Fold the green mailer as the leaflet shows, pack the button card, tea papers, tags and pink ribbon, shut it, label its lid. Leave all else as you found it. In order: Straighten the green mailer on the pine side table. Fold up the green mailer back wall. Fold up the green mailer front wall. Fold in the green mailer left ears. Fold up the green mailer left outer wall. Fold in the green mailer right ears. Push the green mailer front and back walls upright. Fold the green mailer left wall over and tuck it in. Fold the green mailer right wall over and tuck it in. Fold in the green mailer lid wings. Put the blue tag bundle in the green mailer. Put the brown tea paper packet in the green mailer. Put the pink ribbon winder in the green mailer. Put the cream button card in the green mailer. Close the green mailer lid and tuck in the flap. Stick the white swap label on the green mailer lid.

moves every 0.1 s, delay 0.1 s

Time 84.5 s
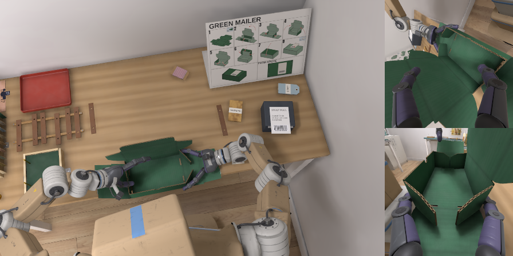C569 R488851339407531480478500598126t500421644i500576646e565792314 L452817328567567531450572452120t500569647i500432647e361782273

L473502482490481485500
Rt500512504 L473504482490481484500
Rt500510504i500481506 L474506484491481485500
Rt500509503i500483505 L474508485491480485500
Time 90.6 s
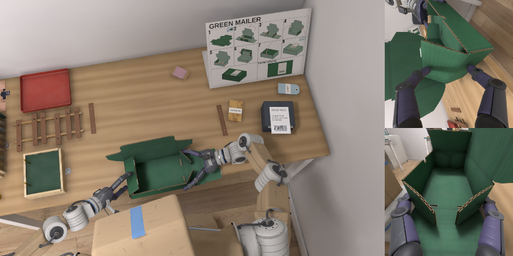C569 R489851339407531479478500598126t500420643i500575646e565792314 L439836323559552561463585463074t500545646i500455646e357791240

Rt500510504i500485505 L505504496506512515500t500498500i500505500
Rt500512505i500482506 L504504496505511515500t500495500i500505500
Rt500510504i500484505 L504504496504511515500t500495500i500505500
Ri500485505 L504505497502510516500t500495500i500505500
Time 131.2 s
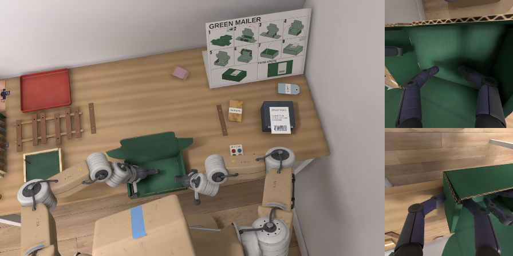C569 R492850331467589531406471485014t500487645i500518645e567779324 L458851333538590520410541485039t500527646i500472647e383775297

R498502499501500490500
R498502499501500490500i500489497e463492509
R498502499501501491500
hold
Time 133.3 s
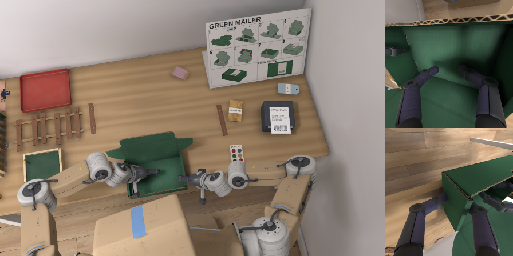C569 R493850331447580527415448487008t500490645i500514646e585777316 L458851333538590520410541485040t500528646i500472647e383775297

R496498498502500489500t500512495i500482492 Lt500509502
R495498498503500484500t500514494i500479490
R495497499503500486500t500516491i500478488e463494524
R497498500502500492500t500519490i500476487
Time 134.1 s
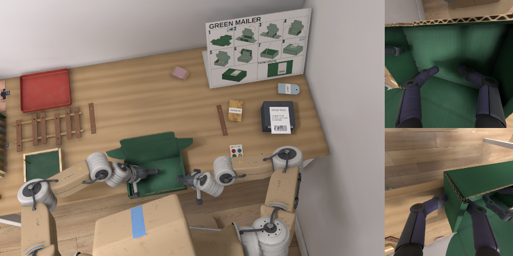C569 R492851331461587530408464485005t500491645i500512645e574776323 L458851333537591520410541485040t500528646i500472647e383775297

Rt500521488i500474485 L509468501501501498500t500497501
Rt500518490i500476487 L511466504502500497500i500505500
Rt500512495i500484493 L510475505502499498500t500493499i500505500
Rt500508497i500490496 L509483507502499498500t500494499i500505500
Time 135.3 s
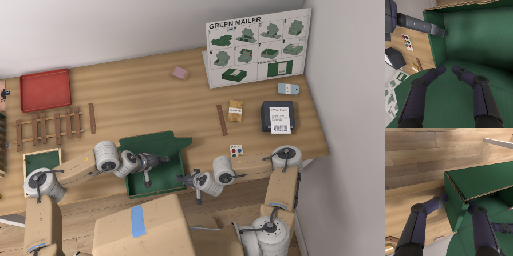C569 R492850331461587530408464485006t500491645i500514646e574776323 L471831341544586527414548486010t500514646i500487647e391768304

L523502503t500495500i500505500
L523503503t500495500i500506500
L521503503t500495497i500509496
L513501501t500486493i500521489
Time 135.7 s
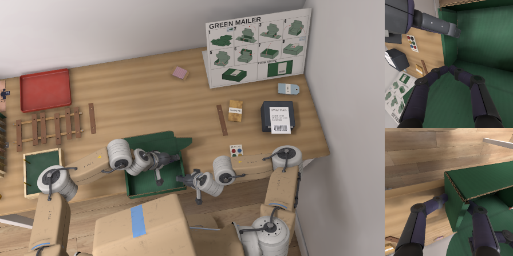C569 R492850331461587530408464485006t500491645i500514646e574776323 L482832343544586527414549486000t500507646i500493647e401769306

Lt500491496i500513494
Lt500496499i500505498
Lt500498499
Li500505498
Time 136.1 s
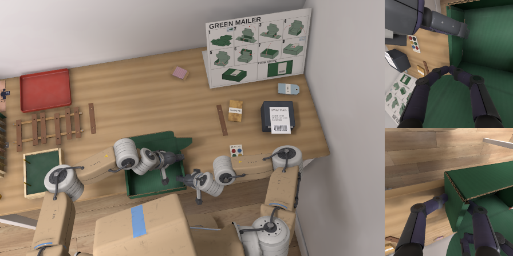C569 R492850331461587530408464485006t500491645i500514646e574776323 L486832344544585527414549486000t500506646i500494647e404769306

Li500505498
L499502499
L499508500501499500500
L498512500i500504498
L498511500500499500500
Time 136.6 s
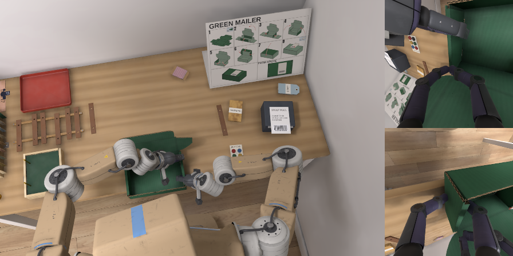C569 R492850331461587530408464485006t500491645i500514646e574776323 L486833344544585527414549486000t500507646i500494647e404770306

L497508500
L498505499t500498499
L497505498
L497507499t500498499
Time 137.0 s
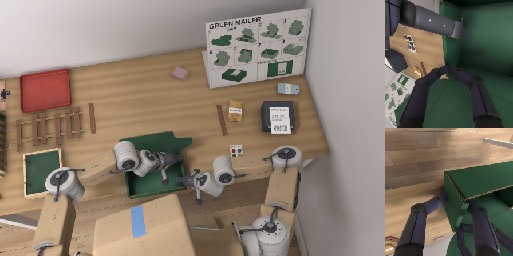C569 R492851331461587530408464485006t500491645i500513646e574776323 L486837344544585528414549486000t500506646i500493646e404772305

L497508499
L497510499
L497512499
L496513499t500496498i500510497
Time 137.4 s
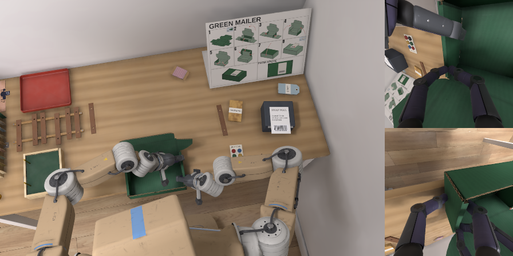C569 R492851331461587530408464485006t500491645i500513646e574776323 L485838344545585528415551486000t500506645i500491646e403772304

Rt500511494i500485493 L496514499i500511497
Rt500513493i500482491
Rt500509496i500489495 Lt500500501i500509500
Rt500511495i500485493 Li500509500
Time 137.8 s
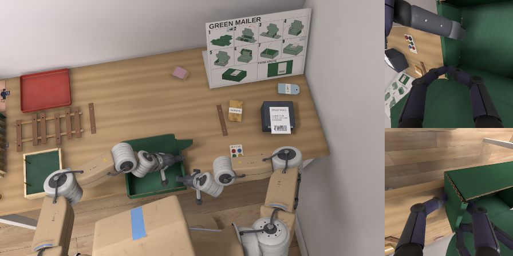C569 R492851331461587530408464485006t500491645i500513646e574776323 L485838344546584528415551486000t500504644i500490645e403773304

Rt500513494i500482492 Lt500499500
Rt500516492i500479490 Lt500497498i500514497
Rt500518491i500477488 L497512499t500496499i500515497
Rt500520489i500474486 L497509499t500497499
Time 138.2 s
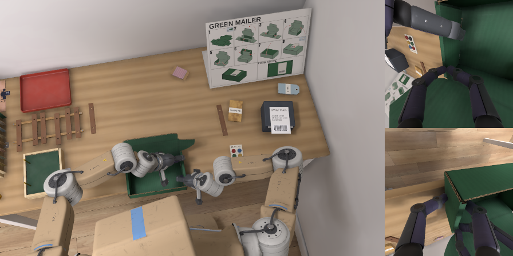C569 R492851331461587530408464485005t500491645i500512645e574776323 L485838344547584528416552486000t500503644i500488646e402773304

Rt500521488i500473484 L498505499
L500501499t500501500i500512498
R499497501t500517491i500476488 L500499501
R496497508t500511495i500485493 L497499509t500499500
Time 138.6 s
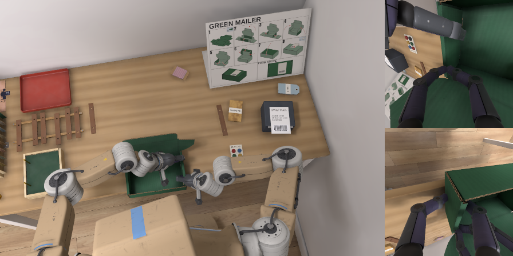C569 R492851331461587530408464485004t500492645i500512645e573776323 L485838344546584528415551486000t500503645i500489647e403772304

R493498516500499500500t500508497i500490496 L492500516
R491498521i500489495 L490500520500499501500
R490498522 L489500521
R491498522501499500500t500508496 L490500521
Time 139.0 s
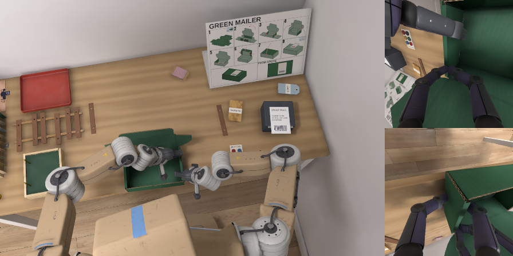C569 R490851337461587529408464484006t500491645i500513646e571775325 L484838350544585528414550485000t500505646i500492647e405770305

R492498519 L491499518501499500500
R495497511 L493493511t500498498i500507497
L495488503
L498489499
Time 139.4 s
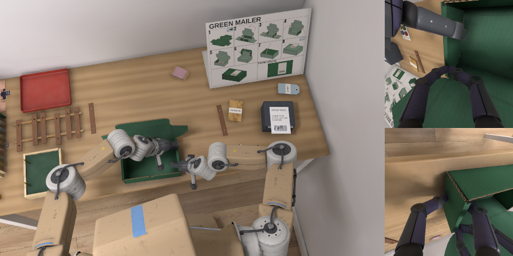C569 R487851344461587530408464483006t500492645i500514646e569774327 L481837358544585529415550484000t500505646i500492647e405768306

R500499498
L500498498
Li500505498
Lt500498499
hold
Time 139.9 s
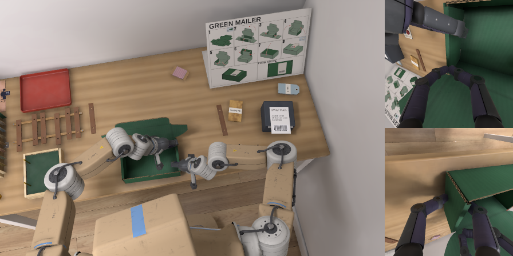C569 R487850345461587530408464483006t500492644i500514646e569774327 L480834358544585529415549484000t500506645i500493647e405767307

R499499498
hold
hold
Rt500506497 L497497498499500501500
Rt500503499i500494498 L487491495496501503500t500502500i500500499
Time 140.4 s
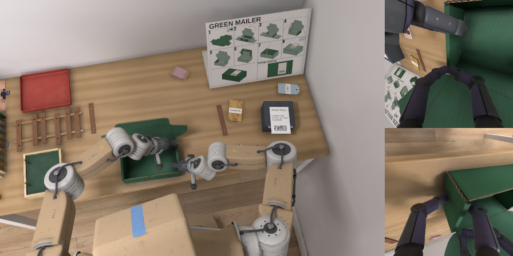C569 R487850345461587530408464483006t500492644i500514646e569774327 L480834358544585529415550484000t500506645i500493647e405767307

Rt500499500i500501500 L474485491495502504500t500515502i500486501e488483505
Rt500498500i500503500 L455488484496502503500t500525501i500472501
Rt500496500i500504500 L440493477499502500500t500527500i500471500
Rt500485501i500511500 L441491476501503499500t500518499
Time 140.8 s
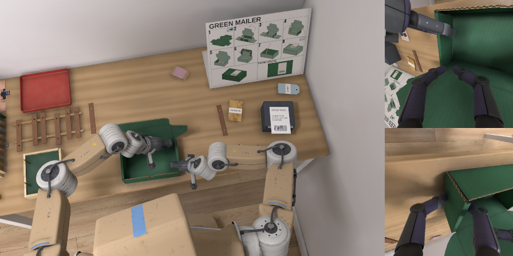C569 R487850345460587530408464483009t500490645i500516646e569774327 L470831355541588524412545484022t500520647i500482648e397763307

R500495498t500474501i500523500 L448484480503505500500
R504479499498499503500i500518500 L457478486505509503500
R507462501496498506500e518476505 L461472490508512505500i500499500
R509452502495496506500 L464468492511516508500i500501500
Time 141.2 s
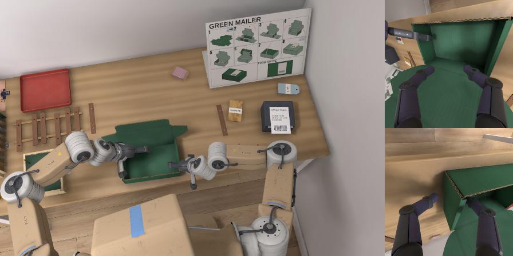C569 R487849344460587529408464483044t500471646i500531647e570772327 L450826348542587525412546490059t500538646i500463647e375762299

R508450503497494504500 L465465491512518510500t500499500i500501500
R507453506502488501500t500499500 L466466489513519511500
R506455510506483497500 L465466486513520511500
R506458511510480494500 L465469482513521511500e472473476
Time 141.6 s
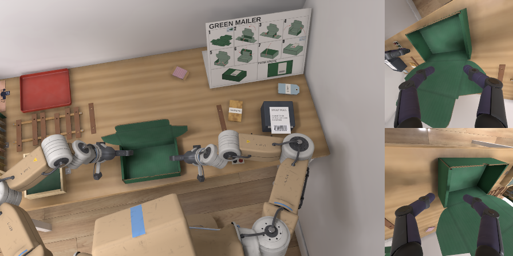C569 R490828346452585522413457476058t500463646i500537646e578760328 L433812345538587531408533520058t500538646i500463647e363752293

R506462510511480493500 L467473481512519510500e473473473
R507466508511479493500 L479483486508512506500e482483480
R508467507511479493500
R509468507512479493500 L501498499500501501500
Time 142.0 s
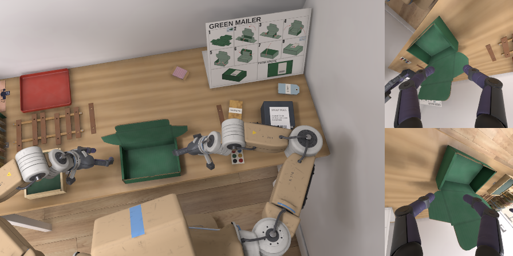C569 R493814350453586521419468450058t500463646i500537646e579748330 L421802339535586536413516546058t500537646i500463647e353743283

R510471506511481494500
R507482502507488496500
hold
hold
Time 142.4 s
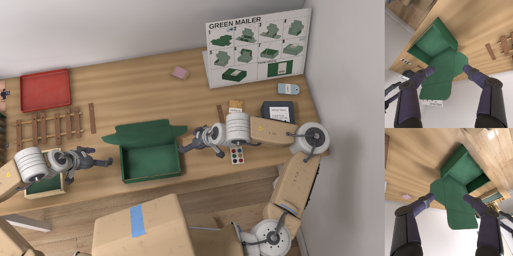C569 R496802353455586522436486425058t500463646i500537646e581740330 L421801339535587536413515548058t500537646i500463647e353743283

L500499499
R500499499
hold
hold
L501499499
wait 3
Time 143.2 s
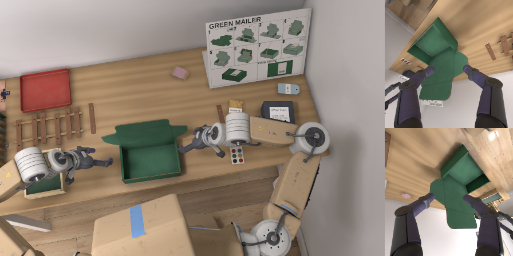C569 R496802353455587522436486424058t500463646i500537646e580740330 L421802339535587536413515548058t500537646i500463647e353743284

R498496512500494500500 L499496513501507500500
R496494526501488499500 L497494528501514501500
R495494535502485499500 L495493537501518501500
R493497533502485500500 L495495537501518501500
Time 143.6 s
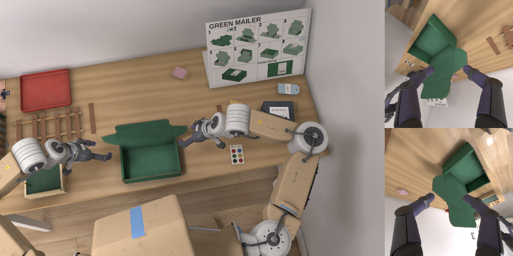C569 R495801360454587517445487418058t500463646i500537646e579739331 L420800346538587532420514559058t500537646i500463647e354742286

R488506524501489500500 L501503533502515501500
R483518515501492500500 L508515528501512501500
R480529505 L516528518501507500500
R480530499500501500500e480515505 L521534508500500500500
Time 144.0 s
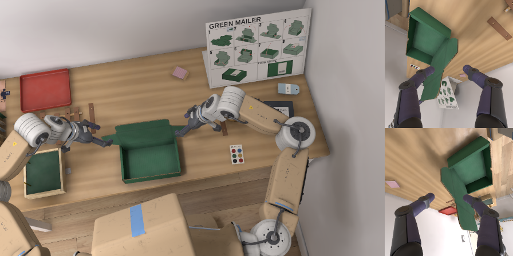C569 R490806369452587511458488410058t500463646i500537646e571740334 L422804359544587523434513574058t500537646i500463647e363741295

R486519496498509500500 L516523501499491500500
R493506496497515500500 L508508498497485500500
R497499497497518499500 L504499498496482500500
R498499498497518499500 L503498498496482500500
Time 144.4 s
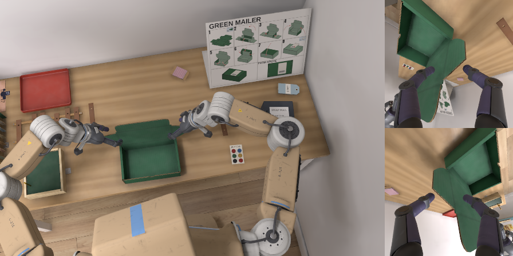C569 R485813369454587514446485417058t500463646i500537646e566745335 L427813360541587526425516564058t500537646i500463647e368747298

R498499498496518499500 L503499499496482499500
R499499498495518499500 L502499499496482499500
R498498498495518500500 L502499498495482499500
R499498498495518501500 L502498498495482498500
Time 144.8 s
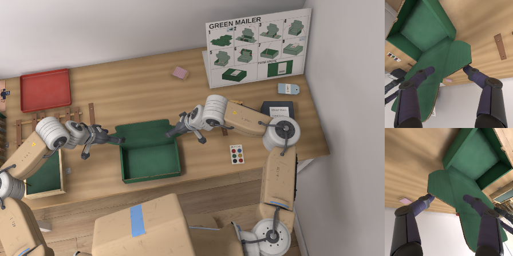C569 R484813369459589520426481435058t500463646i500537646e563745336 L428813361534589531411520541058t500537646i500463647e369748298

R499498497495518501500 L503498498496482497500e504498503
R499497496494517502500 L503498497496483496500
R500497496494517503500 L502497496495483495500
R500497495494517505500 L502497495495483494500
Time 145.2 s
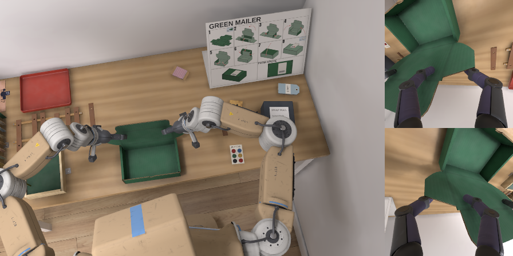C569 R483813368463590523413475458058t500462646i500537646e560746337 L429812360530590533405526516058t500537646i500463647e370748299

R500497494493516506500 L502496495495484492500
R501497494493516506500 L501496494495484491500
R501497494493515507500 L501496494495485491500
R500497495492515508500 L502497494495485490500
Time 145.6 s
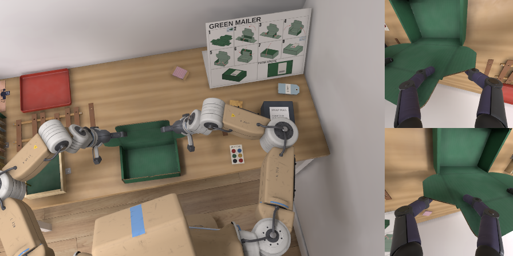C569 R483812366461589523408465481059t500462646i500537646e562748336 L429811358532589533407537492058t500537646i500463647e369750298

R500497495491514510500 L502497495495486488500
R501497495491513511500 L502497495496487487500
R501497495492512512500e518509494 L501497495496488486500
R500497495492511513500 L501497496496489485500i500499500
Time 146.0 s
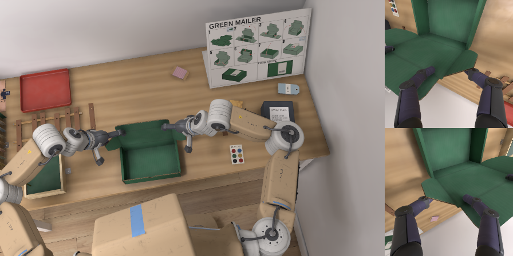C569 R483811365454586521412453502058t500462646i500537646e566751335 L430811357539586534416548474057t500537646i500464647e366753295

R500498495492510514500t500500501 L501498495496490484500t500501500
R500499495492509515500 L502499496497491484500i500498500
R500499495492508516500i500501501 L502499496498492483500
R500499496493508516500 L502499496499492483500
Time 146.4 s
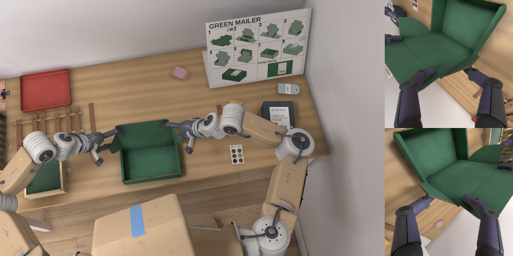C569 R483810363439577519426436521058t500462647i500537646e575756331 L431810355553577536435564459057t500538646i500464647e361758289

R499500496494507516500 L502500496499492482500i500497500
R498500497494507517500 L502500497499493482500
R498501497494507518500i500501500 L503501497500493482500
R498501496495507517500t500500499 L503501498501493482500
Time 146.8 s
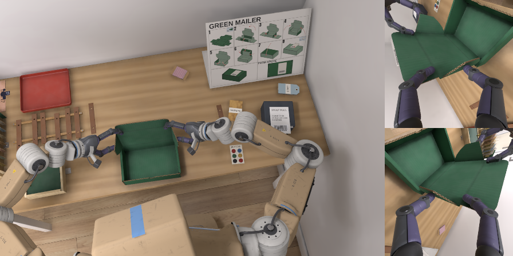C569 R482810362425563520445424534058t500463647i500537647e583764324 L431810355566563540457576452058t500538646i500463646e356766281

R498502496495506517500 L503502497501493481500
R498501496496506518500 L503501497501494482500
R501501497497508518500i500501499 L500501497503493483500i500500501
R505501498499509517500 L497500497504492484500t500499500i500501500
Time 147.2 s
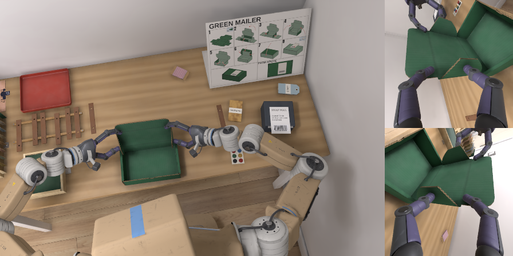C569 R481811361414545524468416544058t500463646i500537647e589772317 L433810354576545547482584449060t500538646i500462646e354774272

R506501499499509516500 L495500497504491484500
R506501499498509516500 L495501497503490484500
R505501500494509514500 L496502498499491485500
R504501501490508512500t500500501 L496502500494492486500
